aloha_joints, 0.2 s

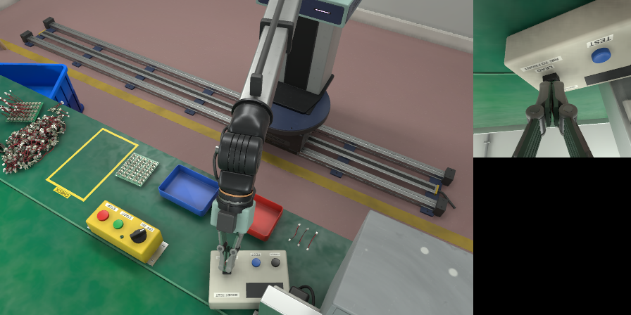R joints -16 90 269 255 1 -57 6, 1116 307 75, 52 16 -84, -18 98 8, 1. Torso joints 517. Camera 1376 473 786, -55 -31 -78, -49 87 0
[-0.277, 1.579, 0.269, 0.255, 0.017, -0.997, 0.110, 0.01, 0.517]

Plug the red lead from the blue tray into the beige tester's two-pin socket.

[-0.277, 1.578, 0.269, 0.256, 0.015, -1.004, 0.110, 0.26, 0.517]
